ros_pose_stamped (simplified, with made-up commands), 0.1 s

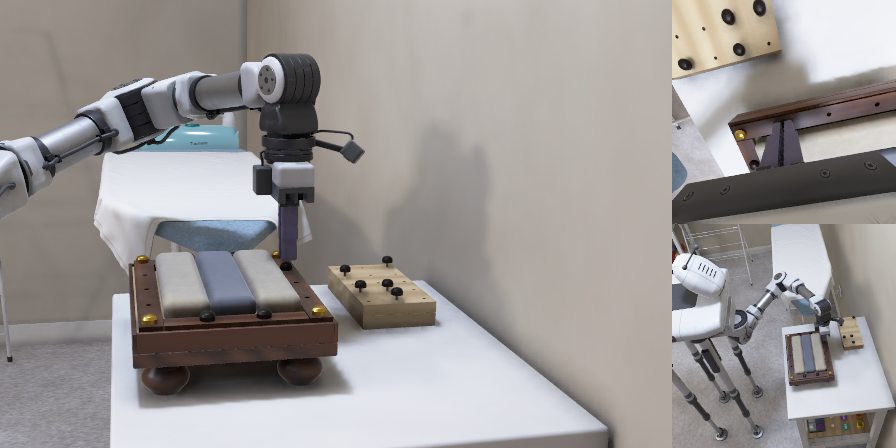R 676 -68 110, 0 0 -100, 0 -100 0, 3. Base. Camera 464 -1185 384, 24 95 -20, 97 -24 2
pose: {position: {x: 0.6764, y: -0.0684, z: 0.1104}, orientation: {x: 1.000, y: 0.000, z: 0.002, w: 0.000}}
gripper: {position: 0.0034}
base: {forward: 0.0000, left: 0.0000, turn_left: 0.000}

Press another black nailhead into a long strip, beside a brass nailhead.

pose: {position: {x: 0.6872, y: -0.0643, z: 0.1211}, orientation: {x: 1.000, y: 0.000, z: 0.002, w: 0.000}}
gripper: {position: 0.0264}
base: {forward: -0.0001, left: 0.0001, turn_left: 0.000}
